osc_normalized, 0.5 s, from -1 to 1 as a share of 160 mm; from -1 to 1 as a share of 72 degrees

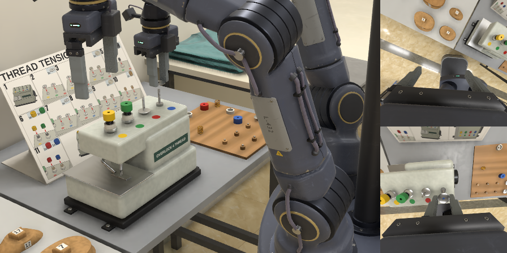R 473 -206 259, 0 0 -100, -33 -94 0, 29. L 425 223 430, 0 0 -100, 0 -100 0, 110. Base. Camera -12 1118 808, 27 -86 -43, -96 -28 -3

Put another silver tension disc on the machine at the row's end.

[0.010, 0.005, -0.030, 0.000, 0.000, 0.000, 0.62, 0.000, 0.000, 0.000, 0.000, 0.000, 0.000, -1.00, 0.000, 0.000, 0.000]
